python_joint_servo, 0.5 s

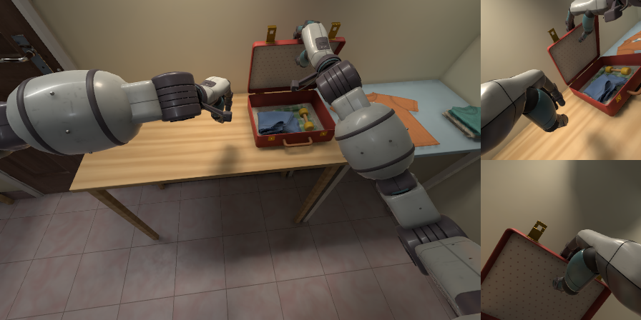R joints 53 34 -17 112 -6 -40 42, 874 -273 285, 83 1 -56, 56 0 83, 37, tips 21 30 153, 30 88 155, 6 86 154. L joints 103 43 -87 123 28 -64 71, 704 -5 180, 28 -12 -95, -89 35 -30, 22, tips 21 -37 153, 30 -79 154, 6 -79 154. Torso joints 435. Base. Head -6 54. Camera 210 -8 599, 59 -6 -81, -10 -99 0
right.servo_j([0.920, 0.596, -0.297, 1.948, -0.098, -0.694, 0.731])
right.gripper.move(0.037)
right.move_thumb(0.021, 0.030, 0.153)
right.move_index(0.030, 0.088, 0.155)
right.move_middle(0.006, 0.086, 0.154)
left.servo_j([1.801, 0.747, -1.519, 2.148, 0.482, -1.124, 1.232])
left.gripper.move(0.022)
left.move_thumb(0.021, -0.037, 0.153)
left.move_index(0.030, -0.079, 0.154)
left.move_middle(0.006, -0.079, 0.154)
torso.move(0.435)
base.move(0.000, 0.000, 0.000)
head.move(-0.104, 0.942)

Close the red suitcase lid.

right.servo_j([0.775, 0.569, -0.221, 2.039, -0.196, -0.625, 0.759])
right.gripper.move(0.036)
right.move_thumb(0.021, 0.029, 0.153)
right.move_index(0.030, 0.087, 0.155)
left.servo_j([1.802, 0.747, -1.519, 2.148, 0.482, -1.125, 1.232])
